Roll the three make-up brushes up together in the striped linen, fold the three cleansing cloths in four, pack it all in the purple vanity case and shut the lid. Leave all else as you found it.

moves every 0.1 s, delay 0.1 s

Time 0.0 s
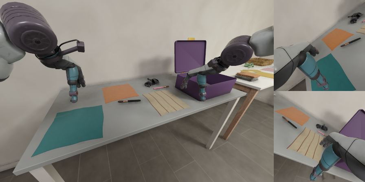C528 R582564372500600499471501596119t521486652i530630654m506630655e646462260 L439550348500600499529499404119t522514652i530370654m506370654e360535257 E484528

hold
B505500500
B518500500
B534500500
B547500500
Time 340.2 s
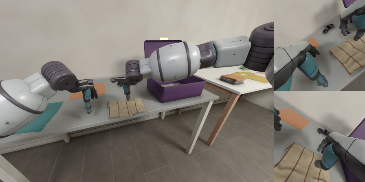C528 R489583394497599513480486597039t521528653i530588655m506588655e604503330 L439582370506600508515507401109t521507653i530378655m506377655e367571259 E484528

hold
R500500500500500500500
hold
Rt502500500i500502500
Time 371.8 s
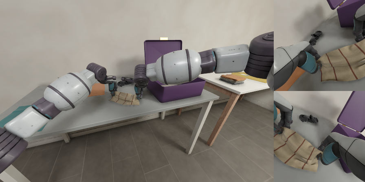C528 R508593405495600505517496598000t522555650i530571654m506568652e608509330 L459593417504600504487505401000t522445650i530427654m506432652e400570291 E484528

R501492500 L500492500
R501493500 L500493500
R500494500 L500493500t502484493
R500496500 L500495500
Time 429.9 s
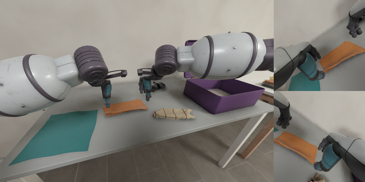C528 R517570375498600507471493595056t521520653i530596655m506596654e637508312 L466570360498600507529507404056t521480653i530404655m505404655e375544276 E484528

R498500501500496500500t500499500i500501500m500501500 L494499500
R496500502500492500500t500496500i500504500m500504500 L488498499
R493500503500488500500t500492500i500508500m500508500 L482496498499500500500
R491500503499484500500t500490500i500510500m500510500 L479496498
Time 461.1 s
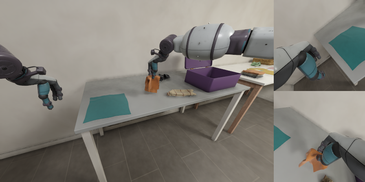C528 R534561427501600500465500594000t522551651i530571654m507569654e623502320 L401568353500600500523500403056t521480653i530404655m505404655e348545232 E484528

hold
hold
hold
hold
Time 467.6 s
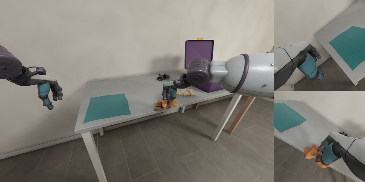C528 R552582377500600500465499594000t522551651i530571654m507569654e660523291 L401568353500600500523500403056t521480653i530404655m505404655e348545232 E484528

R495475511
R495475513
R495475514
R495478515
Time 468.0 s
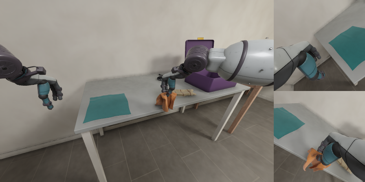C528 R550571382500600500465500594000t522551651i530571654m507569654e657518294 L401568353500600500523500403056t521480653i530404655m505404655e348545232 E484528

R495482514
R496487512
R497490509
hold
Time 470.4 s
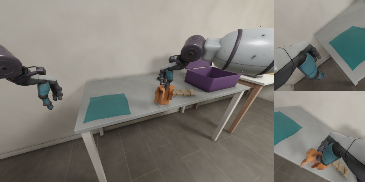C528 R548563388500600500465500594000t522551651i530571654m507569654e653513298 L401568353500600500523500403056t521480653i530404655m505404655e348545232 E484528

hold
hold
hold
hold
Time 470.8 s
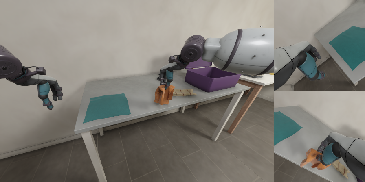C528 R548563388500600500465500594000t522551651i530571654m507569654e653513298 L401568353500600500523500403056t521480653i530404655m505404655e348545232 E484528

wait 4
R500504499
R501509498498500500500
R502515496497500499500
R502518495497500499500
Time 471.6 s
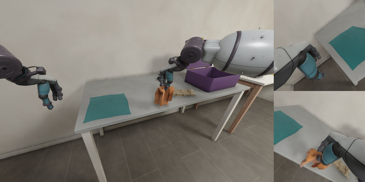C528 R548566388500600498465502594000t522551651i530571654m507569654e653513298 L401568353500600500523500403056t521480653i530404655m505404655e348545232 E484528

R502519494497500499500e501507501
R503518494497500499500e502507500
R503519494497500499500e502507500
R502518493
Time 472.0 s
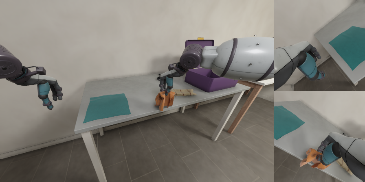C528 R550574385502600494465507593000t522551651i530571654m507569654e653515298 L401568353500600500523500403056t521480653i530404655m505404655e348545232 E484528

R503518491498500500500
R503518491
R503518492499500499500
R502518493
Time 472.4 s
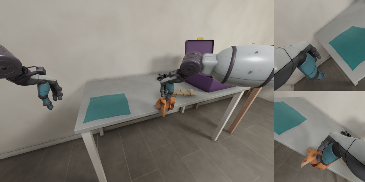C528 R551582381503600492465509593000t522551651i530571654m507569654e655518297 L401568353500600500523500403056t521480653i530404655m505404655e348545232 E484528

R502518493501500500500
R502519493503500501500
R502517493503500502500
R502515495503500502500
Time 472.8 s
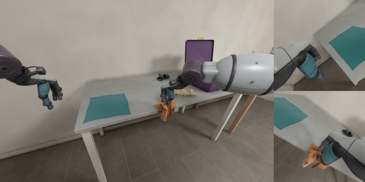C528 R552589378503600494465506593000t522551651i530571654m507569654e657521296 L401568353500600500523500403056t521480653i530404655m505404655e348545232 E484528

R501512497
R501509497502500500500
R500505499501500500500
hold
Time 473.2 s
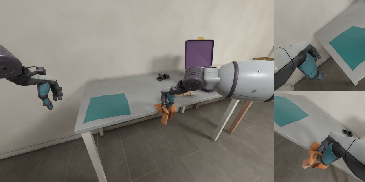C528 R552594377501600497465503594000t522551651i530571654m507569654e659524294 L401568353500600500523500403056t521480653i530404655m505404655e348545232 E484528

R500500500
hold
hold
hold
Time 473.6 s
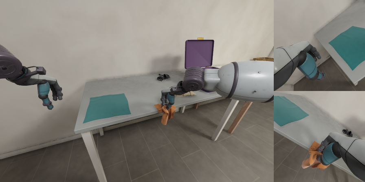C528 R552594377501600497465503594000t522551651i530571654m507569654e659524294 L401568353500600500523500403056t521480653i530404655m505404655e348545232 E484528

hold
hold
hold
hold
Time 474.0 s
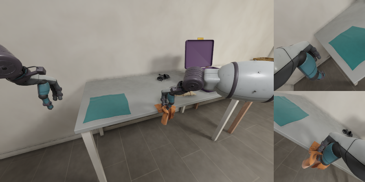C528 R552594377501600497465503594000t522551651i530571654m507569654e659524294 L401568353500600500523500403056t521480653i530404655m505404655e348545232 E484528

hold
hold
hold
hold
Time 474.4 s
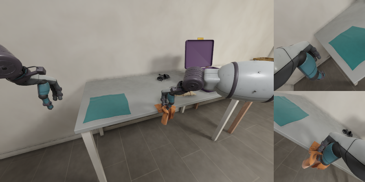C528 R552594377501600497465503594000t522551651i530571654m507569654e659524294 L401568353500600500523500403056t521480653i530404655m505404655e348545232 E484528

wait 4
R499500503
R497500507
R495501511501501500500
R495501513502501501500e494502508
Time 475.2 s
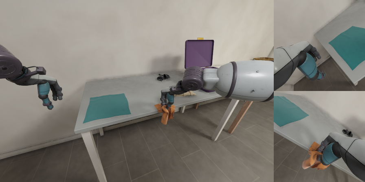C528 R551594378501600497465503594000t522551651i530571654m507569654e658523295 L401568353500600500523500403056t521480653i530404655m505404655e348545232 E484528

R494501513
R495501514
R494501515502500500500
R494501514
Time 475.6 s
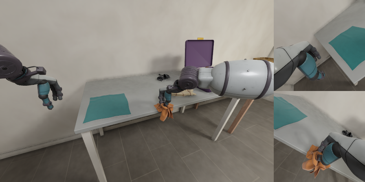C528 R549594384500600499465501594000t522551651i530571654m507569654e655523298 L401568353500600500523500403056t521480653i530404655m505404655e348545232 E484528

R494501514
R495500514
R495501515
R494500514
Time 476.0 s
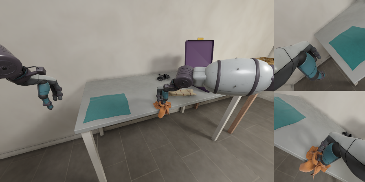C528 R547595390500600500466500594000t522551651i530571654m507569654e651521302 L401568353500600500523500403056t521480653i530404655m505404655e348545232 E484528

R495500514
R494500514
R495501515
R495501515
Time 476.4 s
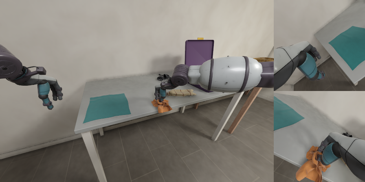C528 R544595396500600500466500594000t522551651i530571654m507569654e647519306 L401568353500600500523500403056t521480653i530404655m505404655e348545232 E484528

R495501514e491501509
R494501514
R494500514
R494499515
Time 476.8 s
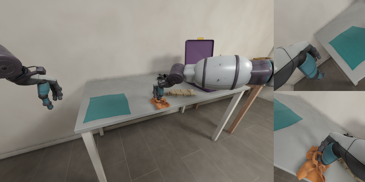C528 R542595402500600500466500594000t522551651i530571654m507569654e643519310 L401568353500600500523500403056t521480653i530404655m505404655e348545232 E484528

R495500513
R496501511
R497501508
R498500506
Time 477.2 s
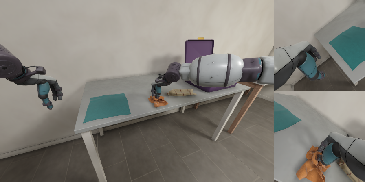C528 R540595408500600500465500594000t522551651i530571654m507569654e639518314 L401568353500600500523500403056t521480653i530404655m505404655e348545232 E484528

R499500503
hold
hold
hold
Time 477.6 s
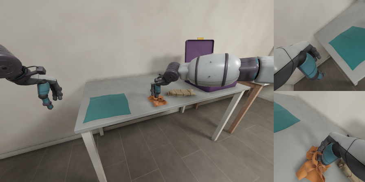C528 R539595409500600500466500594000t522551651i530571654m507569654e637517314 L401568353500600500523500403056t521480653i530404655m505404655e348545232 E484528

R501500498
R502500494
R504501490501500501500
R505501487
R505501486
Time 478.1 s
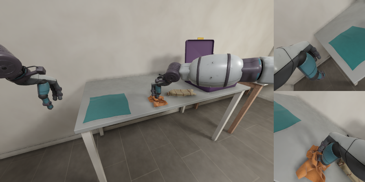C528 R540595407500600501466499594000t522551651i530571654m507569654e640518313 L401568353500600500523500403056t521480653i530404655m505404655e349545232 E484528

R504500487
R504501488500499500500
R504501490
R503501492500500500500e508505494
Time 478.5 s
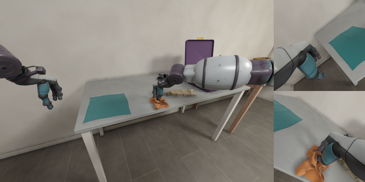C528 R542595401499600501465498594000t522551651i530571654m507569654e644518309 L401568353500600500523500403056t521480653i530404655m505404655e348545232 E484528

R503501494
hold
hold
hold
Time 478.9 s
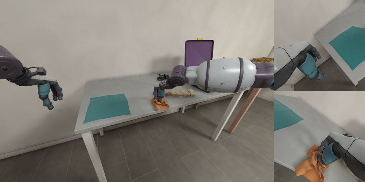C528 R543596399499600502465498594000t522551651i530571654m507569654e646521308 L401569353500600500523500403056t521480653i530404655m505404655e348545232 E484528

hold
hold
R502500494
R503500490
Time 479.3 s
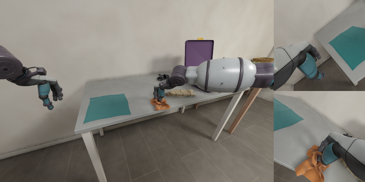C528 R543596399499600502465498594000t522551651i530571654m507569654e646521308 L401569353500600500523500403056t521480653i530404655m505404655e348545232 E484528

R504500488
R504500489
R503500492
hold
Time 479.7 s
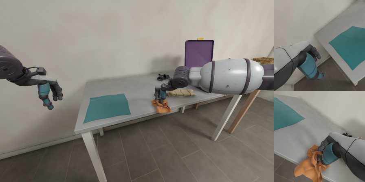C528 R545596394499600502465498594000t522551651i530571654m507569654e649521305 L401569353500600500523500403056t521480653i530404655m505404655e348545232 E484528

hold
hold
R500501501t502517493i499487495m500494497
R499500502t501508498i500493498m499498499
